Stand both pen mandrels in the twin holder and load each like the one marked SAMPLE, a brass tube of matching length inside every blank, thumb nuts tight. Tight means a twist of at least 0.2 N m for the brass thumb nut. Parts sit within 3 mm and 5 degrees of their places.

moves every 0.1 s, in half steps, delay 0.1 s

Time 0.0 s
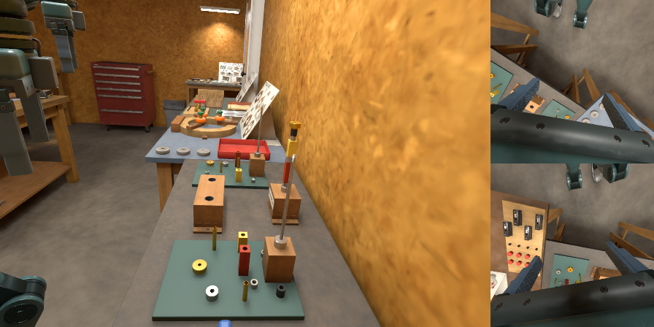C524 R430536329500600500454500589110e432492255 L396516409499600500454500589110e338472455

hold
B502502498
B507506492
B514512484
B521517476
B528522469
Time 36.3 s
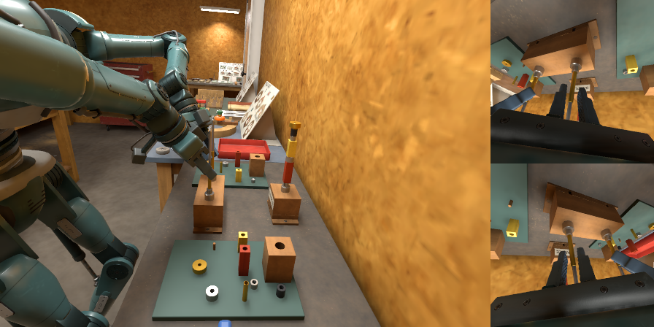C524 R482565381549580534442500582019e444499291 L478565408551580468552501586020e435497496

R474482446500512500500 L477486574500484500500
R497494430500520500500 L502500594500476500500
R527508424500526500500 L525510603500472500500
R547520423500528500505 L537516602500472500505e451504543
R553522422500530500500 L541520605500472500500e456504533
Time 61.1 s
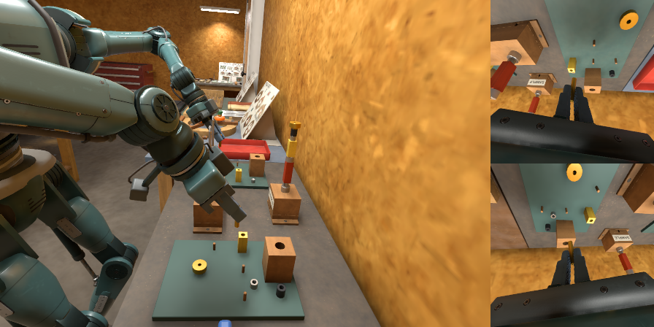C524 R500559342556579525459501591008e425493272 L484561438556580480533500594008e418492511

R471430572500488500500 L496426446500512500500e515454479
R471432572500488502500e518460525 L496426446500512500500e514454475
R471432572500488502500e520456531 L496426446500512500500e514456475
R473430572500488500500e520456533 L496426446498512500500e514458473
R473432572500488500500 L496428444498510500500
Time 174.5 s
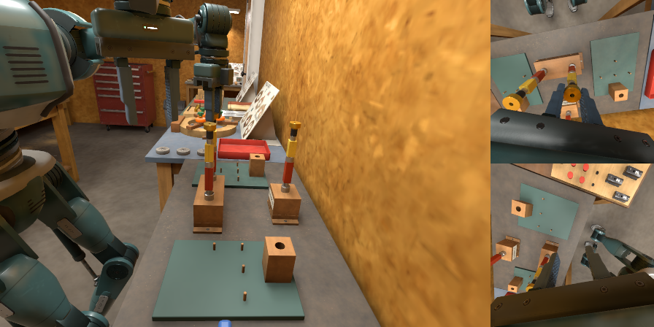C524 R468524338501600501417501445046e420464280 L481540407499600500534500594027e446490473

hold
hold
L500500500500500500513
hold
hold
hold
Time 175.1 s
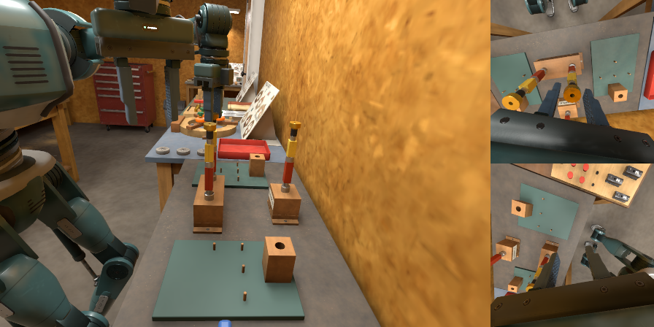C524 R468524338501600501417501445046e420464280 L481540407499600500534500594040e446490473

L498482502500500500505
L496450506
L488438529
L472454562
L460474587
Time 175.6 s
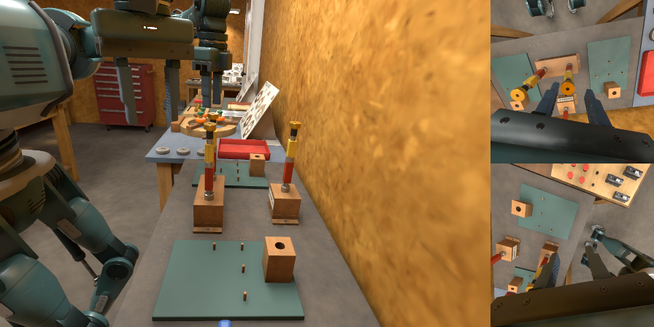C524 R468524338501600502417501445046e420464280 L478529414499600500534500594045e443486479

L454484595
L454488597
L454488597e438504584
L456490595e435506577
L456490593e432508569
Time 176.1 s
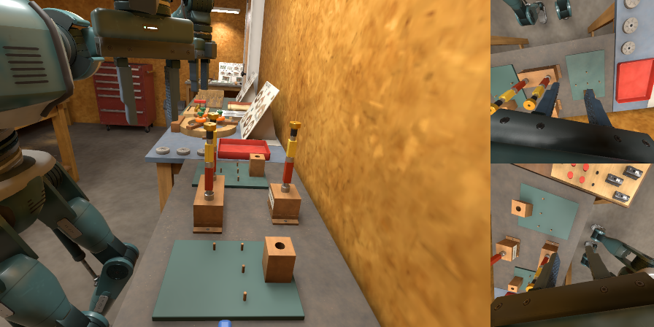C524 R468524338501600502417501445046e420464280 L466526440500600500534501594045e427487502

L467492570e445504550
L484498533e475504522
hold
hold
hold
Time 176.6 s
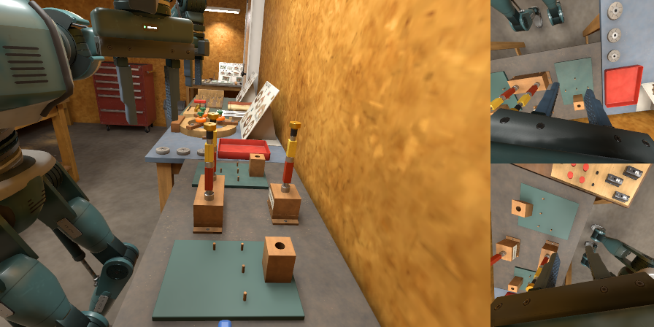C524 R468524338501600501417501445046e420464280 L462525449499600500534500594045e420488509

hold
hold
hold
hold
hold
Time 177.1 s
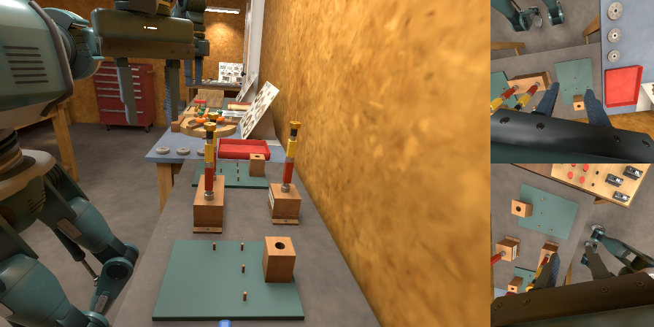C524 R468524338501600501417501445046e420464280 L462525449499600500534500594045e420488509

hold
hold
hold
hold
hold
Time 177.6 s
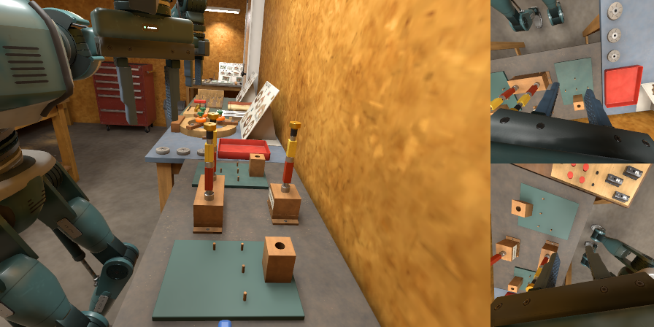C524 R468524338501600501417501445046e420464280 L462525449499600500534500594045e420488509

done
